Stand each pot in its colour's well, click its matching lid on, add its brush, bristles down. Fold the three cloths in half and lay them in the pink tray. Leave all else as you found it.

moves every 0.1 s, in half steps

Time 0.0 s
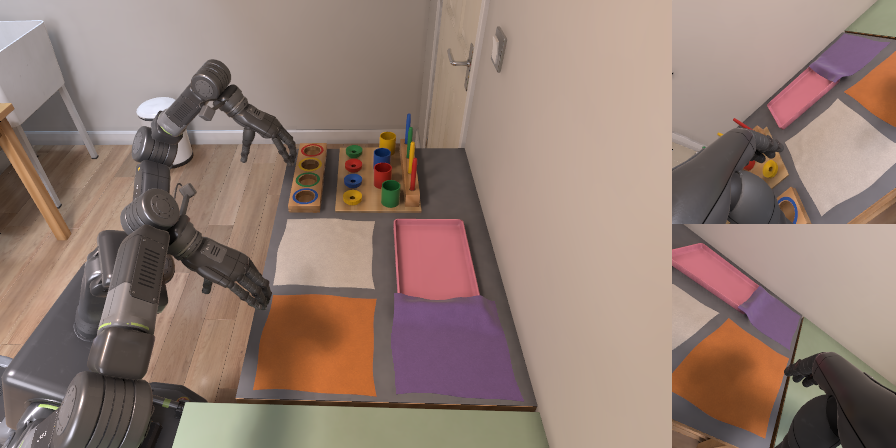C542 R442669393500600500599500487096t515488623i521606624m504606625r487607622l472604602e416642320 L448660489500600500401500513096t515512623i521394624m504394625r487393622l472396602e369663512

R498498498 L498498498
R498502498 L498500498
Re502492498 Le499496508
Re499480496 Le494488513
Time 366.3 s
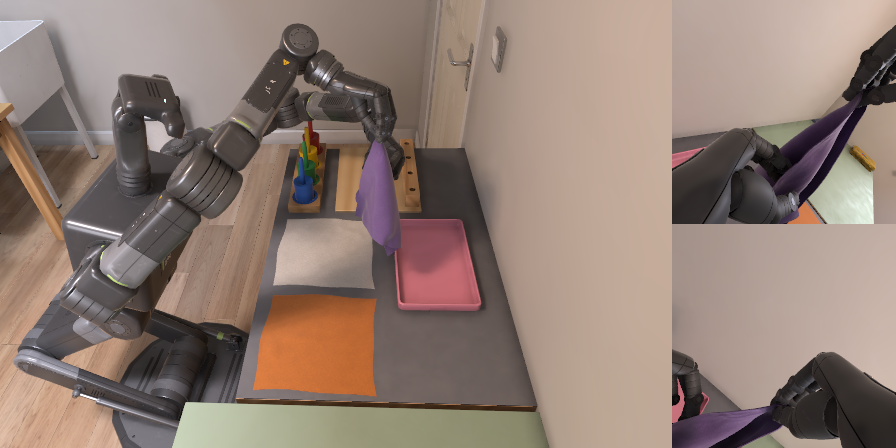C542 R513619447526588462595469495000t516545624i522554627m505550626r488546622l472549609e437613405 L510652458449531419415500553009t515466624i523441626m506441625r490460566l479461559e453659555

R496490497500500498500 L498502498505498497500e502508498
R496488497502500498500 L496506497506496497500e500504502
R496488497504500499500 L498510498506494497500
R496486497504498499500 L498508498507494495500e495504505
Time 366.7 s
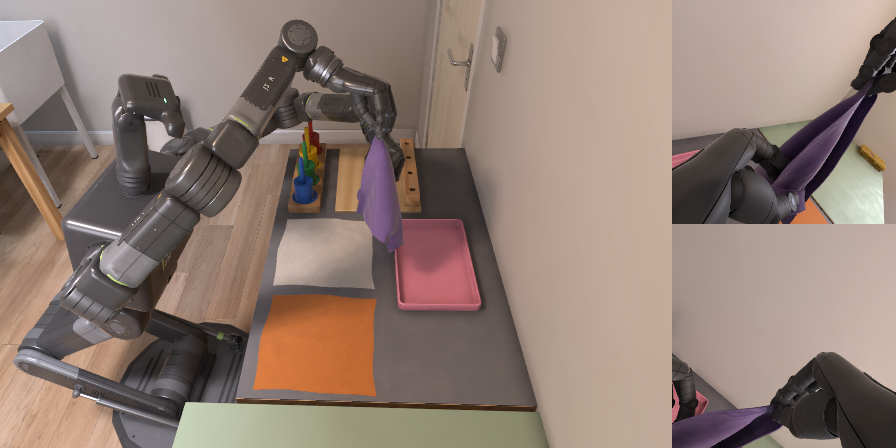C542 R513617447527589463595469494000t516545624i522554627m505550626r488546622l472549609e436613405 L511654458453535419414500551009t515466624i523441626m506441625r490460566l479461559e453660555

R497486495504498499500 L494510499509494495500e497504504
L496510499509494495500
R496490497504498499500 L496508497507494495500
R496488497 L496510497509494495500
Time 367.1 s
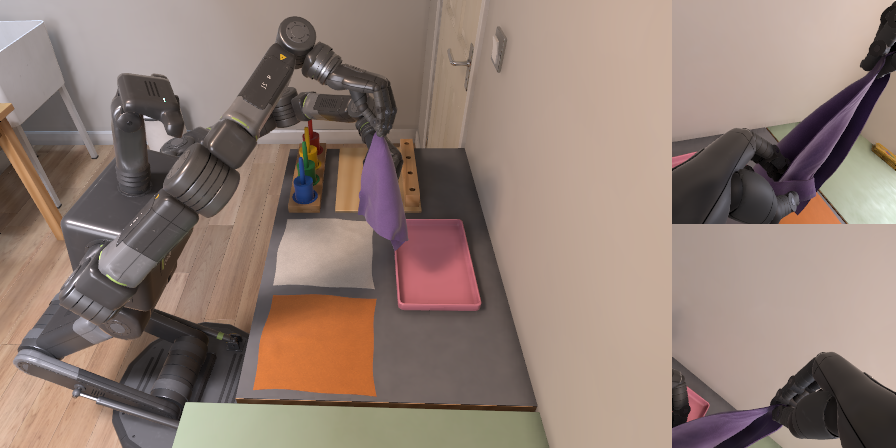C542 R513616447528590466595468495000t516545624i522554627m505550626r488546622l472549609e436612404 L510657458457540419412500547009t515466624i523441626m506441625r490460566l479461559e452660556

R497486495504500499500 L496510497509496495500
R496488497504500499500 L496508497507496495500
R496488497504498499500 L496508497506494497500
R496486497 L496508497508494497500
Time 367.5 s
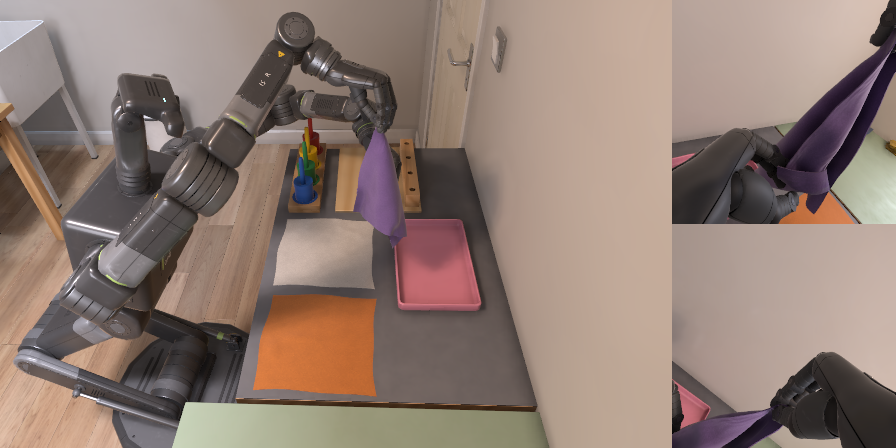C542 R513613447529590469594467495000t516545624i522554627m505550626r488546622l472549609e435612404 L510660458462547420410500543009t515466624i523441626m506441625r490460566l479461559e451659557

L498506500
R496494497
R498496498 L498502498
R498494498
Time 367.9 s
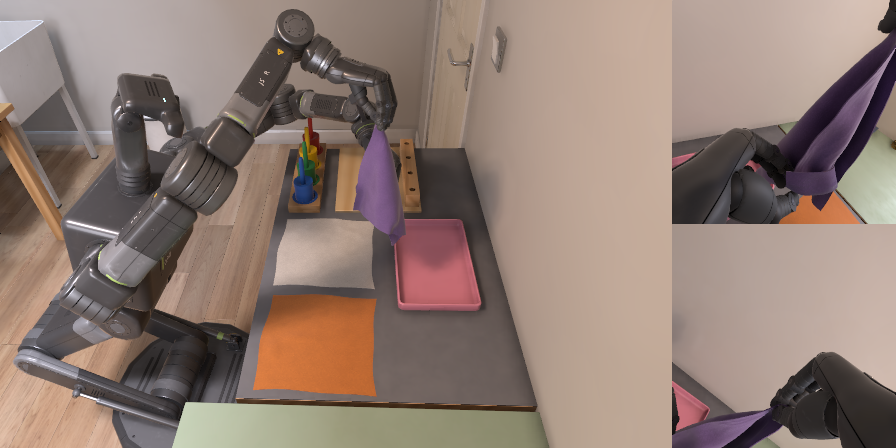C542 R513612447529590469594467495000t516545624i522554627m505550626r488546622l472549609e435611405 L511661458463548421410500543009t515466624i523441626m506441625r490460566l479461559e450658558

hold
hold
hold
hold
hold
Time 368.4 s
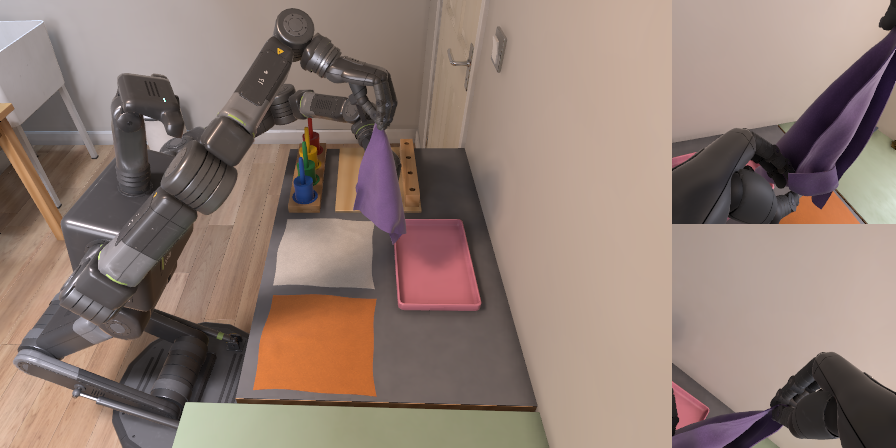C542 R513612447530590469594467495000t516545624i522554627m505550626r488546622l472549609e435611405 L510661458463548421410500543009t515466624i523441626m506441625r490460566l479461559e450658558

hold
hold
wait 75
L497494508t500502500i500498500m500497500
L499490518i500497500
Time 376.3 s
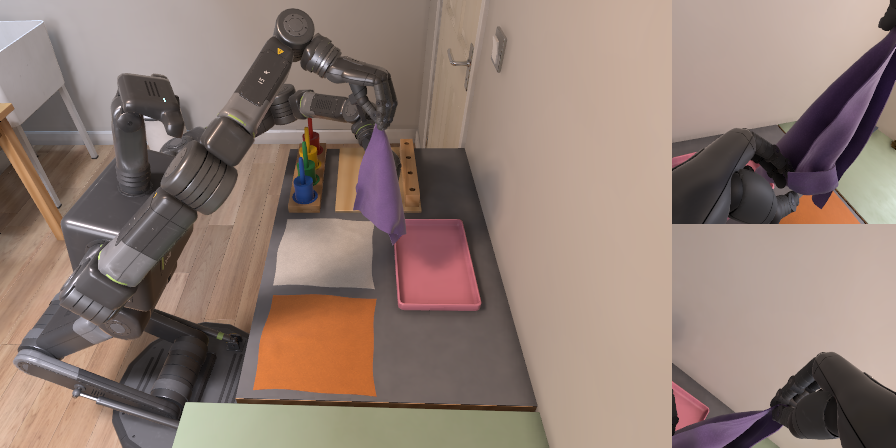C542 R513612447529590469594467495000t516545624i522554627m505550626r488546622l472549609e435611405 L510661458462548421410500543009t515466624i523441626m506441625r490460566l479461559e450658558

L500486528t500505500i500494500m500494500
L500482530t500502500i500498500m500498500
L500476526500498500500t500505500i500495500m500495500
L501470522498498500500t500502500i500498500m500498500
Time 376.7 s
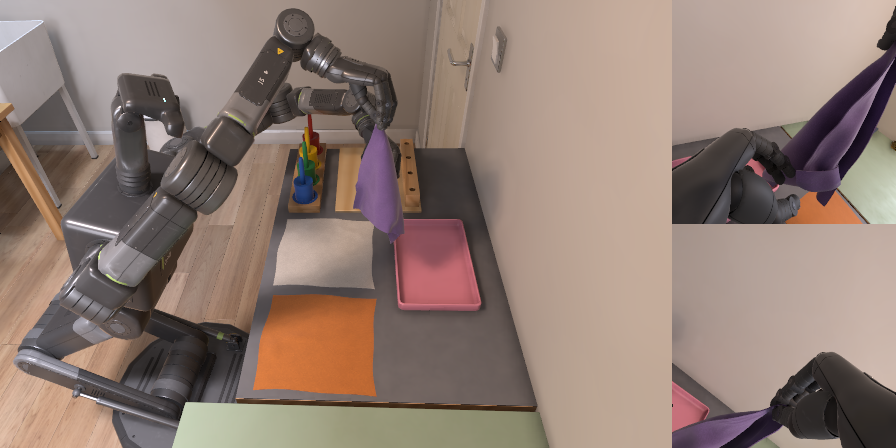C542 R513612447529590469594467495000t516545624i522554627m505550626r488546622l472549609e435611405 L511657465463548421409500542019t515470624i523436626m506436625r490460566l479461559e448658560

L498464514498496500500t500504500i500497500m500497500
L497460508498496502500e496484501
L495458503496496501500i500498500e496482501
L496460501496496501500m500499500
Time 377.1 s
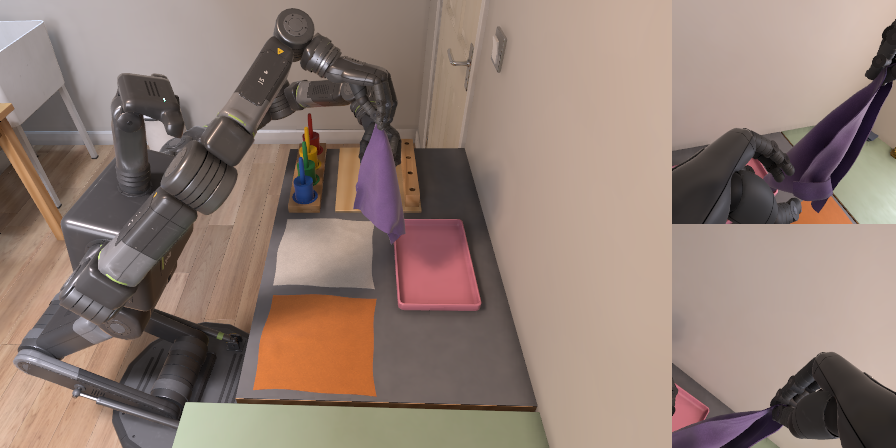C542 R513612447529590469594467495000t516545624i522554627m505550626r488546622l472549609e435611405 L511651467465546419408500540025t515473624i523434626m506433625r490460566l479461559e447655561

L493468495498496502500
L490476486498498502500i500501500
L487490474
L484498468t500499500m500501500
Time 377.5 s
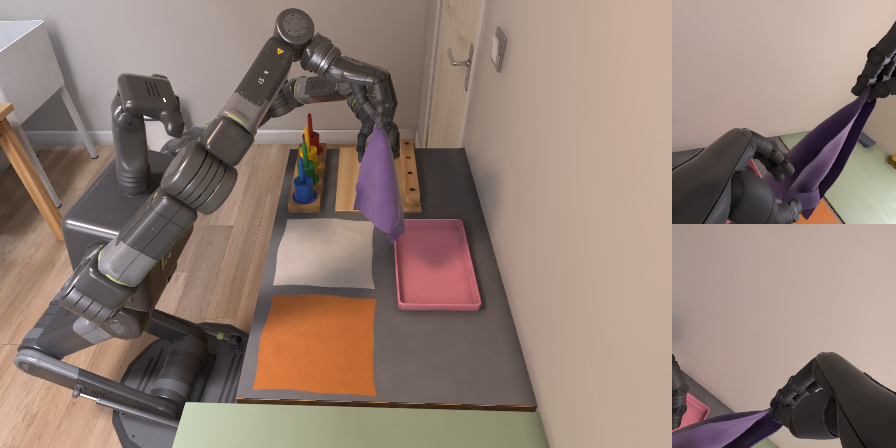C542 R513612447529590469594467495000t516545624i522554627m505550626r488546622l472549609e435611405 L510645465466544417407499538026t515474624i523433626m506432625r490460566l479461559e447654560

L485502466
L486502472
L490500482
hold
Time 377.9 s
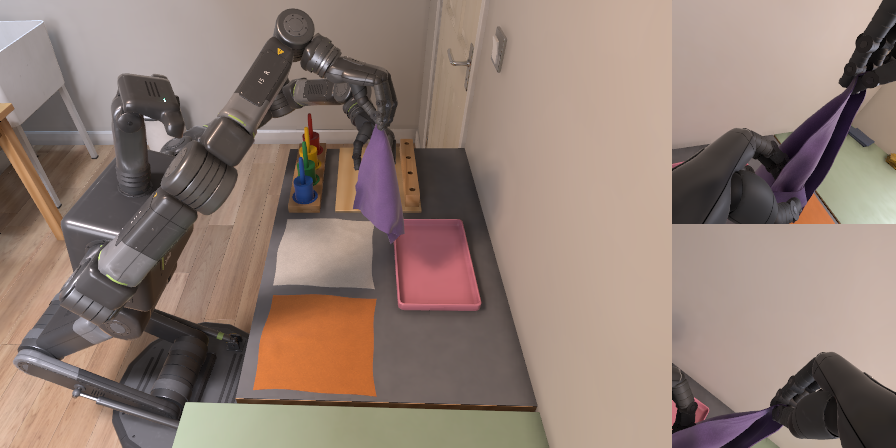C542 R513612447529590469594467495000t516545624i522554627m505550626r488546622l472549609e435611405 L507646459466544417408499538024t515473624i523434626m506433625r490460566l479461559e448653559

L498498498
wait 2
L499498496t500498500i500503500m500503500
L501498492t500496499i500503499m500502499
L503498492t501486497i499508498m500507498r500500498l500500498
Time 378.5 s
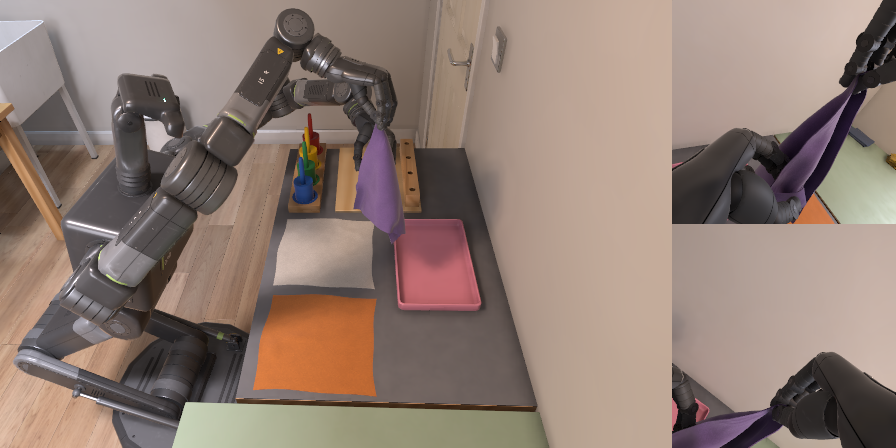C542 R513612447529590469594467495000t516545624i522554627m505550626r488546622l472549609e435611405 L508646459466544417408500538020t515471624i523436626m506435625r490460566l479461559e448653559

L505498493t500497500i500505500m500504500r500500501l500501500
L503498494t500500501m500503501r500500501l500500501
L501498496t500502502i501503501m500503501
Lt500498501i501505500m500504500
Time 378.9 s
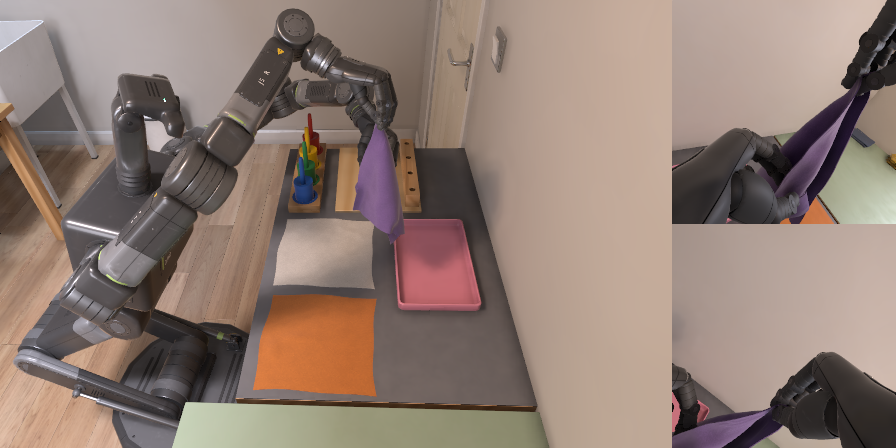C542 R513612447529590469594467495000t516545624i522554627m505550626r488546622l472549609e435611405 L509646458466544417408500538011t515467624i523441626m506440625r490460566l478461560e449653558

L499498496t500496500i500506500m500505500
Lt500495500i500506500m500505500
L498498498t500495500i500506500m500505500
Lt500495500i500506499m500505500
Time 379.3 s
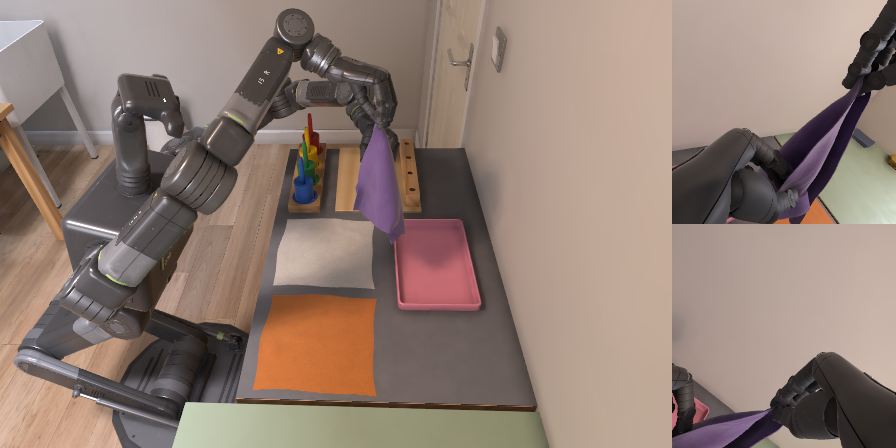C542 R513612447529590469594467495000t516545624i522554627m505550626r488546622l472549609e435611405 L509646457466544417408500538001t515462625i524447626m506446625r490460566l478461560e450653558

Lt500495500i500505499m500505500
Lt500493500m500506500
Lt500493499i499503499m500504499
Lt501482493i496509496m499509495r500500498l501500498
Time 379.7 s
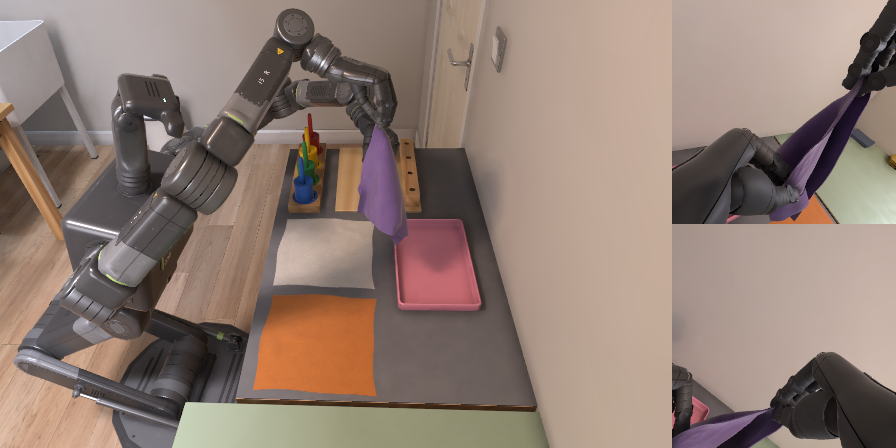C542 R513612447529590469594467495000t516545624i522554627m505550626r488546622l472549609e435611405 L509646458466544417408500538000t515461626i525450626m507449627r490460566l478461560e450653558

Lt503470487i494515494m498515491r500500497
Lt504463481i493519491m497519488r500500497l501500497
Lm498518489r500500497
Lt505465482r500500497l501500497
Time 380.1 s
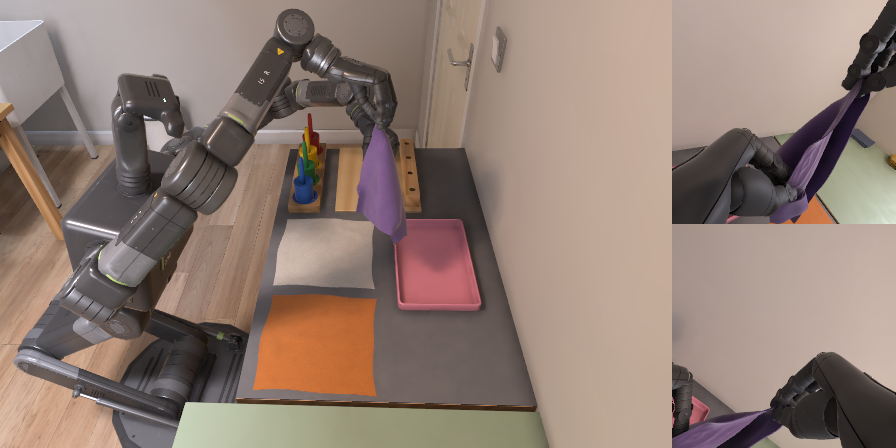C542 R513612447529590469594468495000t516545624i522554627m505550626r488546622l472549609e435611405 L509646458466544417407500538000t515458625i524451625m506450626r490460563l479461557e450653558

Lr500500497
Lr500500497l500500498
R496498497502500498500 L498498500500500498500r500500497l500500498
R497500495504498499500 L501498508505500497500l500500498
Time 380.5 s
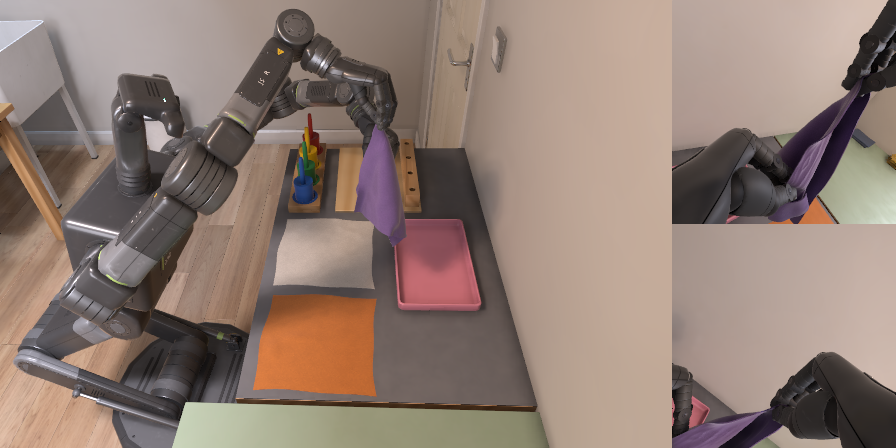C542 R513612447530590469594467495000t516545624i522554627m505550626r488546622l472549609e435611404 L509646458466544417408500538000t515458625i524451625m506450626r490460559l479461554e450653558

R497502495508496499500 L502498516509498495500r500499498l500499498
R495506495510496499500 L503498521511498493500
R495508495510496499500e501496476 L503496523511500491500l500499499e491488505
R497508495510494499500e499494476 L505496525511500491500r499499499l500499499
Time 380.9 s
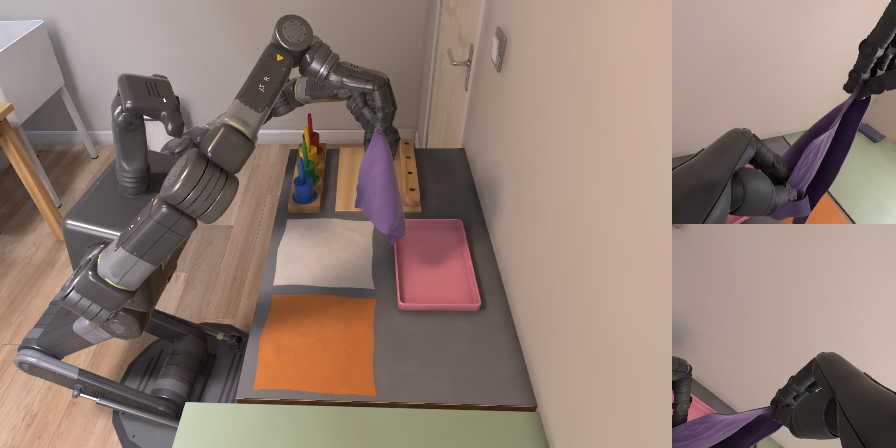C542 R513614447531592475594467496000t516545624i522554627m505550626r488546622l472549609e436611399 L510646462468550420407501537000t515458625i524451625m506450626r490459558l479460552e448651559

R497510495510494499500e501496476 L504494527514500490500
R497512495510494501500 L504496527516500490500r500499499l500499499
R497512495510494499500 L506494527514498490500r500499499
R497514495512494500500 L507494525514498490500r500498499
